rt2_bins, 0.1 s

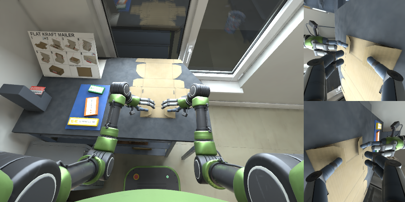R 495 -88 880, 3 82 -56, 2 56 83, 54, tips 0 -38 146, 12 32 147, -12 32 147. L 498 14 879, -3 -82 -56, 2 56 -83, 56, tips 0 40 146, 12 -33 146, -12 -33 146. Base. Head 0 60. Camera 99 0 1653, 50 0 -87, 0 -100 0

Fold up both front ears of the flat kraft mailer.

0 128 128 126 128 128 128 150 128 130 128 128 128 128 128 128 128 128 128 126 128 128 128 148 128 127 128 128 128 128 128 128 128 128 128 128 128 128
